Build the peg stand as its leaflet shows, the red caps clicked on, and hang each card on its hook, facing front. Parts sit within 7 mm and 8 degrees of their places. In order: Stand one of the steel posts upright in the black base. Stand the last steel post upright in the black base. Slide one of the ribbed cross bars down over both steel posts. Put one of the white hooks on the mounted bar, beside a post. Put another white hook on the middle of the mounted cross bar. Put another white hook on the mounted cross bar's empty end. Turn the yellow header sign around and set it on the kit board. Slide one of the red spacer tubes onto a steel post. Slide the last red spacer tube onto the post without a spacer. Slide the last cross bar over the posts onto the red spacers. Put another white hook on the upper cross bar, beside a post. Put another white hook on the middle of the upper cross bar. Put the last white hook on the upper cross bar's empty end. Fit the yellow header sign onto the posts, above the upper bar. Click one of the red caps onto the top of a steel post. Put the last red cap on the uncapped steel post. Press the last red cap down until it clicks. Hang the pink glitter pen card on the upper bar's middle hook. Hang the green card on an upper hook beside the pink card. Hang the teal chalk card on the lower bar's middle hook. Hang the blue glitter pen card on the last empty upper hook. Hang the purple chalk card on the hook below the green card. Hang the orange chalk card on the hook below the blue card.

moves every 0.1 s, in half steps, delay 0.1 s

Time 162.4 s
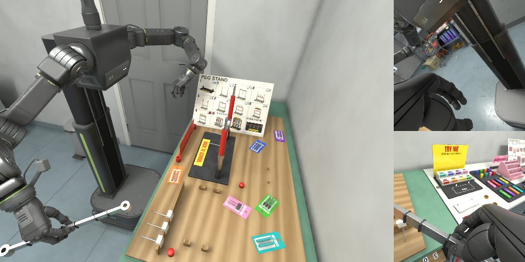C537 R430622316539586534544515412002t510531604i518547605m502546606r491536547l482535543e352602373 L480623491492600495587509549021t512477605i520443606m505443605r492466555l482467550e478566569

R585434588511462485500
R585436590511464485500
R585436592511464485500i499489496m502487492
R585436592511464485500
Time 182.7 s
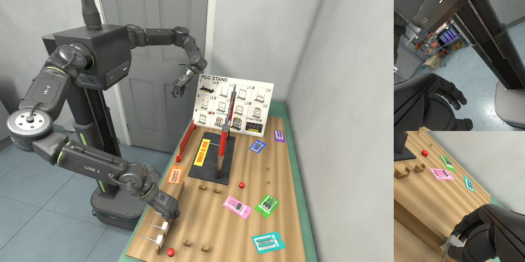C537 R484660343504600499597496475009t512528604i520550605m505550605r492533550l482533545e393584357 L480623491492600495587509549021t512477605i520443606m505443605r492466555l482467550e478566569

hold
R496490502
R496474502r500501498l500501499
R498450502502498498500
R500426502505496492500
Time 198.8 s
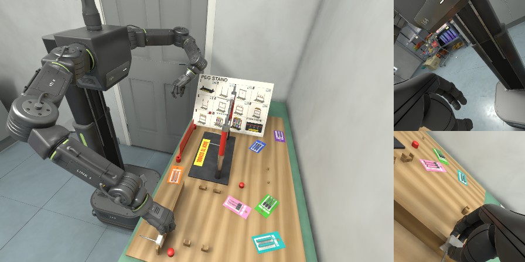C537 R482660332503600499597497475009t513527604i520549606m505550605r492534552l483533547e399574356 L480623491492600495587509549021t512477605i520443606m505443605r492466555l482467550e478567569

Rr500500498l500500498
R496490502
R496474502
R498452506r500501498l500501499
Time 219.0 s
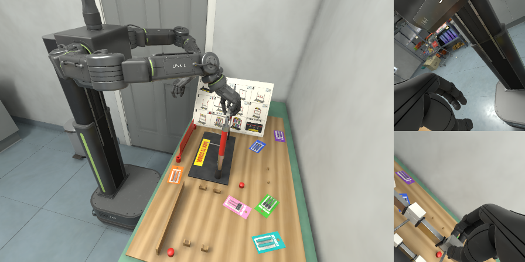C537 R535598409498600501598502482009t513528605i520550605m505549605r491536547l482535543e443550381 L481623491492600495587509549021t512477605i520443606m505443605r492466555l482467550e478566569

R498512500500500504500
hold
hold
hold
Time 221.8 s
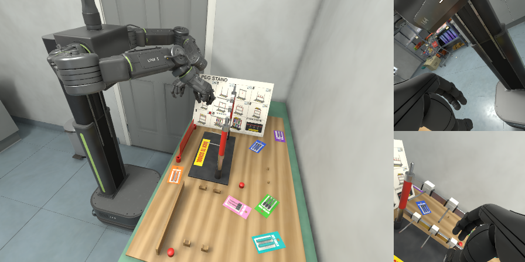C537 R509596426508598516597496475021t513524604i520558605m505557605r492533556l482533550e430549370 L480623491492600495587509549021t512477605i520443606m505443605r492466555l482467550e478566569

R432610557516502501500
R446616556516500501500
R456622554514500501500e521572510 Le502500496
R468624549512500501500e523576518
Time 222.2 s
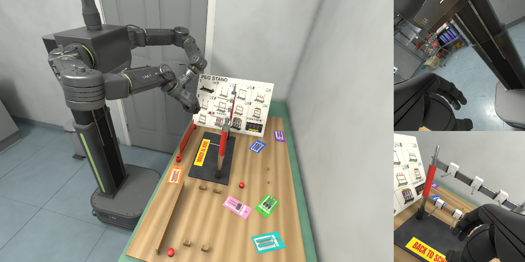C537 R497617438509596527597498474022t513522604i520556605m505556605r492534556l482533550e432562369 L480623491493600495587509549021t512477605i520443606m505443605r492466555l482467550e478566569

R475624546510500499500e524580524
R485612541e524572526
R491598535506500500500
R496576526
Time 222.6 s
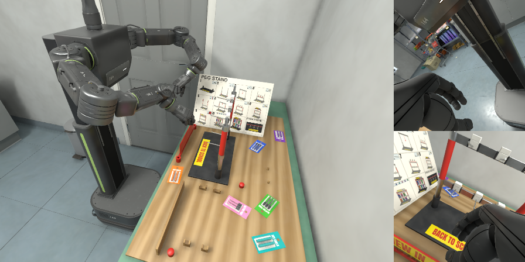C537 R494638446509594532597500474022t513522604i520556605m505556605r492534556l482533550e436575373 L480623491493600495587509549021t512477605i520443606m505443605r492466555l482467550e478566569

R500556520
R501534512
hold
hold
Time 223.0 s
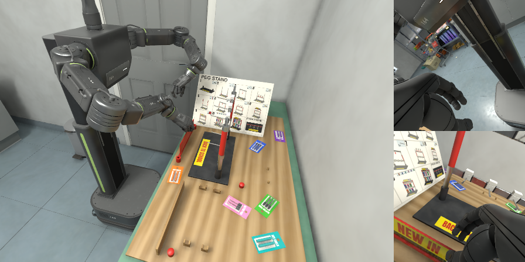C537 R494647449509594533597500474022t513522604i520556605m505556605r492534556l482533550e437580376 L480623492492600495587509549021t512477605i520443606m505443605r492466555l482467550e478566569

hold
R498512506t500501500m500499500
R501526512t500503500
R501534516t501512497i499495499m500494498r500500498l501500498
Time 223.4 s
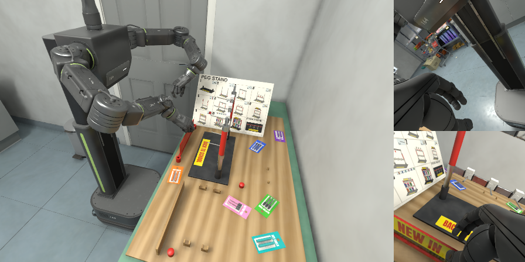C537 R494648449509594533597500474021t513522604i520556605m505556605r492534556l482533550e438582377 L480623492492600495587509549021t512477605i520443606m505443605r492466555l482467550e478566569

R501534514t500501500i500499500m500499500r500499500l501500500
R501528510t501510497i499495499m500495498r500500499l500500499
R499520508t500496502i500500501m500501501r500500501l500500501e507510512
R498510504t500503500i500498500m500498500r500501500l500500499e507502508
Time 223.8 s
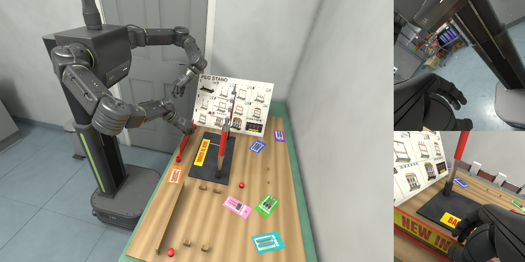C537 R495654452509594533597500474009t513530603i519552604m505552604r492534555l482533550e439586379 L481623492492600495587509549021t512477605i520443606m505443605r492466555l482467550e478566569

R498504502t501510496i500494498m500494498r500500498l500500498
Rt500497501i501501500m500501501r500500501l500500501
Rt499497502i500500501m500500502r500500501l500500501
Rt499492503i500499502m500503502
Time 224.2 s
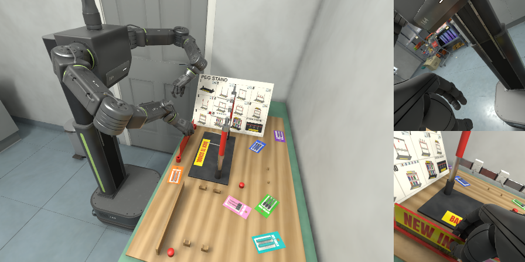C537 R495655452509594533596500474003t514534602i520549604m505549603r492534554l482533549e439586380 L480623492492600495587509549021t512477605i520443606m505443605r492466555l482467550e478566569

hold
Rt500498500i500494500
Ri500493500
Ri500493500
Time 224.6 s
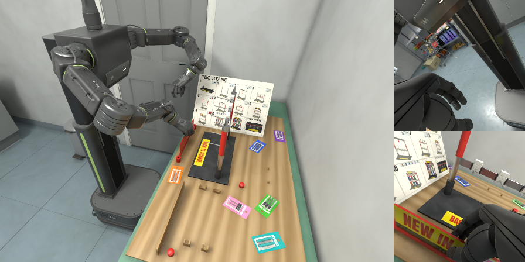C537 R495655452509594533596500474011t512526605i520547606m505552605r492534556l482533550e439585380 L480623492492600495587509549021t512477605i520443606m505443605r492466555l482467550e478566569

Rt501514496i499494497m500494497r500500499l500500499
Rt503525491i497491495m499488495r500500497l501500498
Rt504531485i497489493m499485493
Rt504525488i496485492l501500498
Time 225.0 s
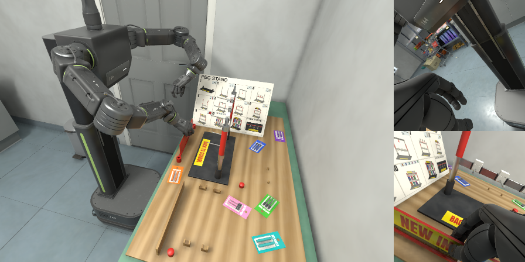C537 R495655452509594533596500474000t513533603i520544605m505547603r492534554l482533549e439586380 L480623492492600495587509549021t512477605i520443606m505443605r492466555l482467550e478566569

Ri497484491m499488494r500500498l501500498
Ri495484492r500500498
Ri495485492r500500498l500500498
Rt505525487r500500498l500500498
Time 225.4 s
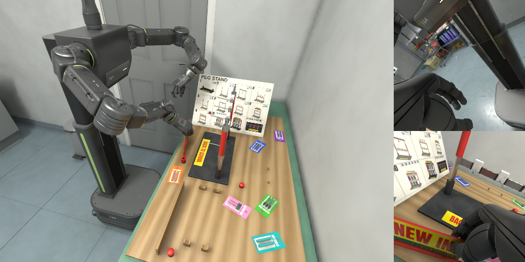C537 R495655452509594533597500474000t512533603i520543605m503546603r492534551l483533546e439586380 L480623492492600495587509549021t512477605i520443606m505443605r492466555l482467550e478566569

hold
Rr500500498l500501498
hold
R498490500
R498476500r500501499l500501499
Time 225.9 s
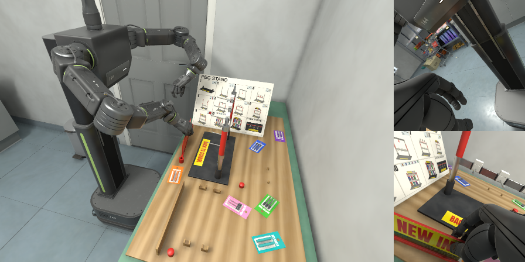C537 R495655452509594533597500474000t512533603i520543605m502545603r492534549l482534544e439585380 L480623492492600495587509549021t512477605i520443606m505443605r492466555l482467550e478566569

R500450496
R501422490498500498500e499452482
R503398482e494432472
R506380475498498498500t505525487m502489494r499501499e490420471
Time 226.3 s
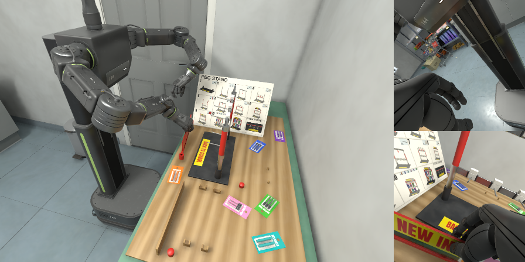C537 R495646451509594533596499474000t512533603i520543605m502545603r492535548l482535543e439582378 L481623492492600495587509549021t512477605i520443606m505443605r492466555l482467550e478566569

R510370471e486416473
R514366469e482416475
R518366469498498500500e478418478 Le502502496
R522366468498498498500e479422484
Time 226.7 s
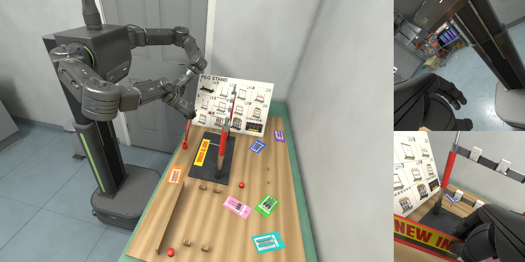C537 R497625446510594532597499474000t512533603i520543605m507545603r491535547l482535543e437568373 L480623492492600495587509549021t512477605i520443606m505443605r492466555l482467550e478566569

R526366470e479426488
R532368469498500498500e484430495
R538370471e488436501
R544372473498500498500e492442505
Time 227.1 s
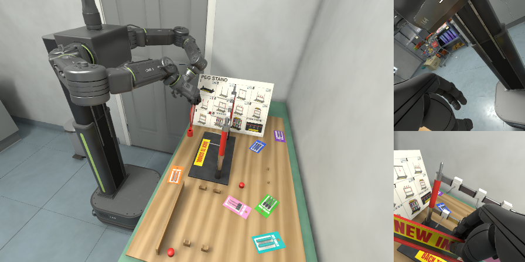C537 R503600440511595531597497475000t512533603i520543605m507545603r491535547l482535543e432552370 L480623491492600495587509549021t512477605i520443606m505443605r492466555l482467550e478566569

R552376472500500496500e499448512
R560380473
R572388472500502496500
R582398472500502494500
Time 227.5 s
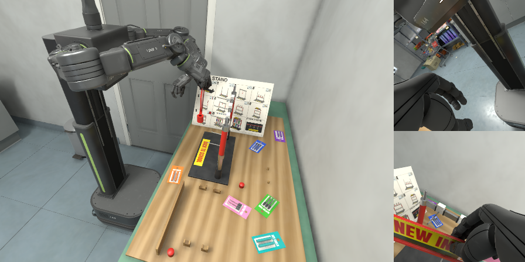C537 R514580435512595530597496475000t512533603i520543605m507545603r491535547l482535543e433544373 L480623491492600495587509549021t512477605i520443606m505443605r492466555l482467550e478566569

R594412471
R604430470502502494500
R602456470502504494500e548490552
R592486473e544504547
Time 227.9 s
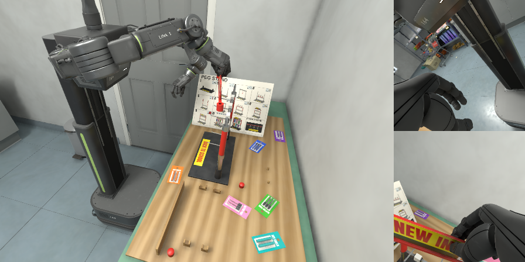C537 R531567430514594531596494474000t512533603i520543605m507545603r491535547l482535543e440541380 L481623492493600495587509549021t512477605i520443606m505443605r492466555l482467550e478566569

R567510481500504494500t505524488m498489493r500501499
R537528489
R514530495
hold
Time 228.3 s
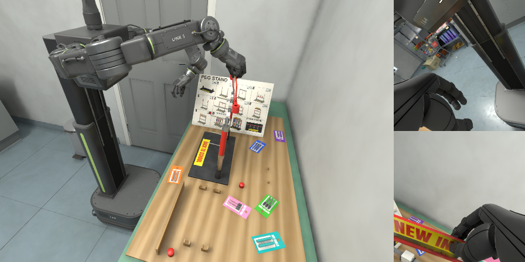C537 R540570428516594531596492473000t513533603i520543605m508545603r491536547l482535543e444543384 L481623492492600495587509549021t512477605i520443606m505443605r492466555l482467550e478566569

hold
R496502500
hold
hold
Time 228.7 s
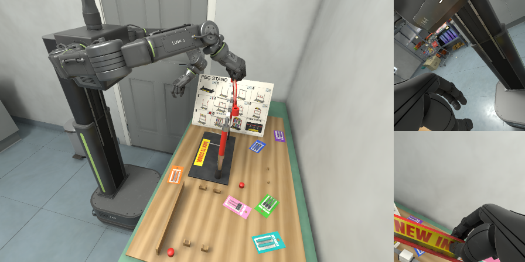C537 R540571428517594531596492472000t513533603i520543605m507545603r491536547l482535543e444544384 L480623492492600495587509549021t512477605i520443606m505443605r492466555l482467550e478566569

hold
Rt506525487m497489493
R496500500500504502500
R496504500501510508500
R498508500503518512500
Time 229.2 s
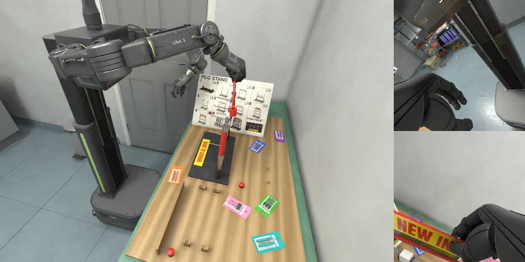C537 R540571428516594531596493471000t513533604i520543605m502544602r491536547l482535543e444543385 L480623491492600495587509549021t512477605i520443606m505443605r492466555l482467550e478566569

R498510500503522516500t505525487m503491495
R496508500503518514500
R496504500501512508500
hold
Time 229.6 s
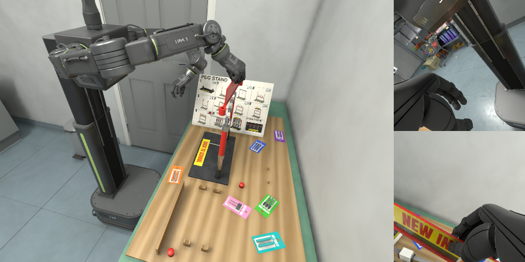C537 R540573428512594531592500462000t515533604i520543605m507544602r491536547l482535543e446543387 L481623492492600495587509549021t512477605i520443606m505443605r492466555l482467550e478566569

hold
Rt502525487
hold
R496498500500498500500
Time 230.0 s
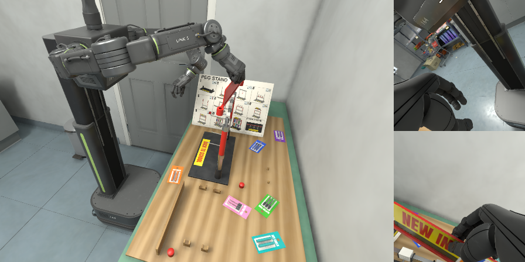C537 R540573428512595530591501460000t514533604i520543605m507544602r491536547l482535543e446543388 L480623492492600495587509549021t512477605i520443606m505443605r492466555l482467550e478566569

R498498500500492500500
R498498500500486498500
R498498500498482496500
R498498498498480496500
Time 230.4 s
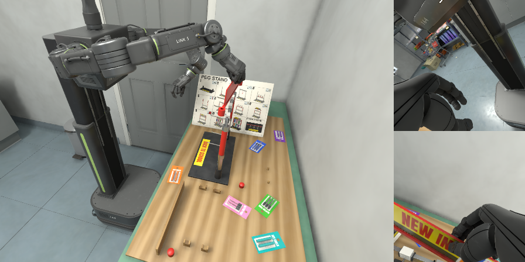C537 R540573428511595531593501464000t514533604i520543605m507544602r491536547l482535543e446543387 L481623492492600495587509549021t512477605i520443606m505443605r492466555l482467550e478566569

R496498498498480496500
R498498498500482496500
R498498500500486498500
hold
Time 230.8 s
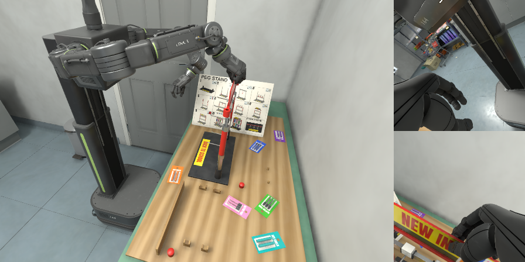C537 R540573428509595531597499475000t514533604i520543605m507544602r491536547l482535543e446545386 L480623492492600495587509549021t512477605i520443606m505443605r492466555l482467550e478566569

R496498500500498500500
hold
hold
hold
hold
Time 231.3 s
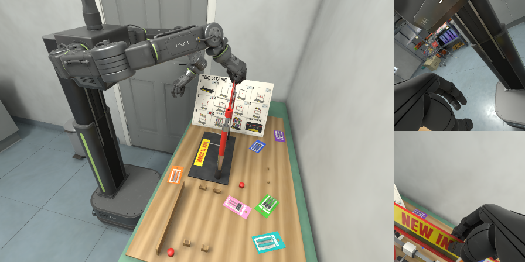C537 R540573428509595531597499477000t514533604i520543605m507544602r491536547l482535543e446545386 L481623492492600495587509549021t512477605i520443606m505443605r492466555l482467550e478566569

hold
R496500500500502500500
R496502500500502502500
R496504498
R498504498500502502500
R498508500
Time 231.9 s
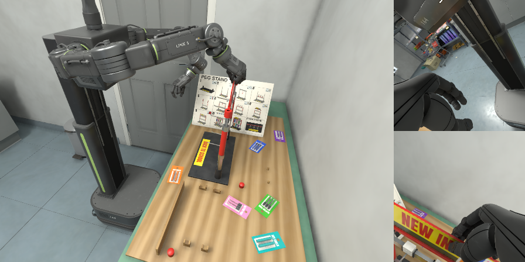C537 R540574428508595531597500476000t514533604i520543605m507544602r491536547l482535543e446545386 L480623492492600495587509549021t512477605i520443606m505443605r492466555l482467550e478566569

R496510500
R496512500
R496512500e500502500
R496512500e502502502
